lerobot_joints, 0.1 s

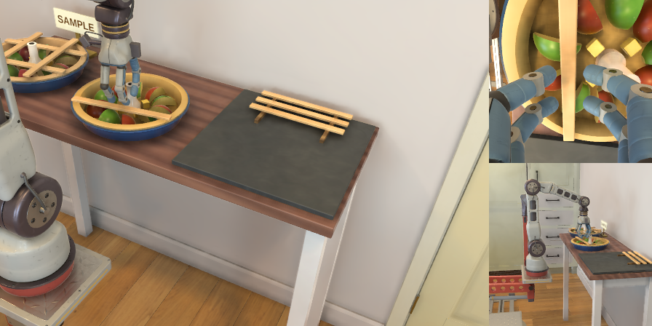R joints 0 -8 120 -1 68 -12, 664 -5 93, 1 -2 -100, 98 21 0, 26, tips 18 -21 147, 18 21 147, -18 21 147, -18 -22 147. Torso joints 199. Base. Camera -177 -669 683, 75 30 -60, 42 -91 7
{"j1.pos": 0.1, "j2.pos": -8.4, "j3.pos": 120.0, "j4.pos": -1.1, "j5.pos": 67.9, "j6.pos": -11.7, "grip.pos": 21, "thumb_x.pos": 18.4, "thumb_y.pos": -21.2, "thumb_z.pos": 147.1, "index_x.pos": 18.4, "index_y.pos": 21.0, "index_z.pos": 146.8, "middle_x.pos": -18.4, "middle_y.pos": 21.3, "middle_z.pos": 146.8, "ring_x.pos": -18.4, "ring_y.pos": -21.6, "ring_z.pos": 146.9, "t1.pos": 198.8, "forward.pos": 0.0, "left.pos": 0.0, "turn_left.pos": 0.0}

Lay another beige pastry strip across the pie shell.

{"j1.pos": 4.7, "j2.pos": -6.0, "j3.pos": 115.3, "j4.pos": -1.0, "j5.pos": 70.1, "j6.pos": -15.4, "grip.pos": 22, "thumb_x.pos": 18.4, "thumb_y.pos": -21.9, "thumb_z.pos": 147.1, "index_x.pos": 18.4, "index_y.pos": 21.9, "index_z.pos": 146.8, "middle_x.pos": -18.4, "middle_y.pos": 22.1, "middle_z.pos": 146.8, "ring_x.pos": -18.4, "ring_y.pos": -21.4, "ring_z.pos": 147.2, "t1.pos": 198.8, "forward.pos": 0.0, "left.pos": -0.1, "turn_left.pos": 0.0}
